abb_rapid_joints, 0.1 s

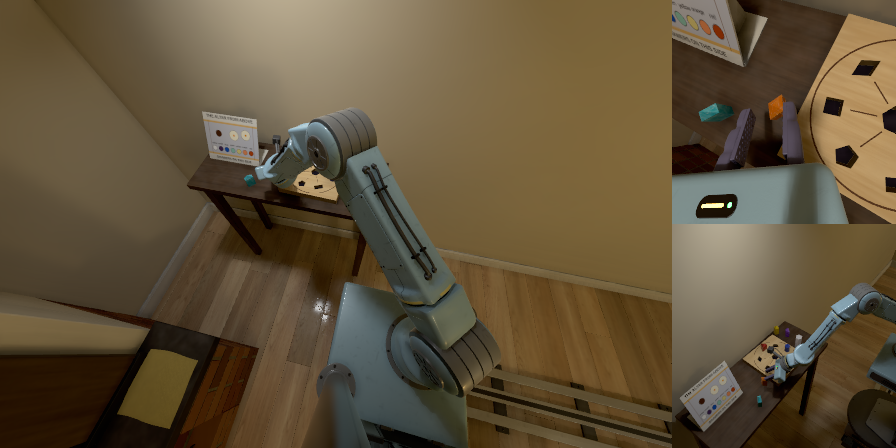R joints -46 56 11 87 -128 27 -58, 540 545 79, 63 42 -65, 56 -83 0, 34. Torso joints 508. Camera 5 200 698, 48 11 -87, 23 -97 0
MoveAbsJ [-45.8,56.3,10.7,86.6,-128.4,26.6,-58.0], vmax, fine, tool0;
g_MoveTo 33.8;
Set_torso [508.0];

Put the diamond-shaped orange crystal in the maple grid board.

MoveAbsJ [-45.7,57.5,10.7,85.5,-128.9,26.6,-57.7], vmax, fine, tool0;
